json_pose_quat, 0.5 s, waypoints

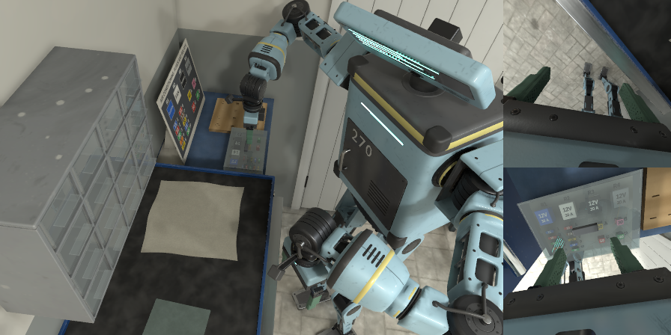R 249 -428 124, 0 0 -100, -50 -87 0, 70. L 415 207 252, 0 0 -100, 0 -100 0, 110. Base. Camera 727 544 1098, -31 -61 -73, -91 41 5
{"right": {"position": [0.249, -0.428, 0.124], "rotation": [0.002, 0.966, -0.259, 0.000], "gripper": 0.070}, "left": {"position": [0.415, 0.207, 0.252], "rotation": [0.000, 1.000, 0.001, 0.000], "gripper": 0.110}, "base": [0.000, 0.000, 0.000]}

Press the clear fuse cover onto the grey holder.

{"right": {"position": [0.217, -0.410, 0.162], "rotation": [0.002, 0.966, -0.259, -0.002]}, "left": {"position": [0.415, 0.208, 0.251]}}
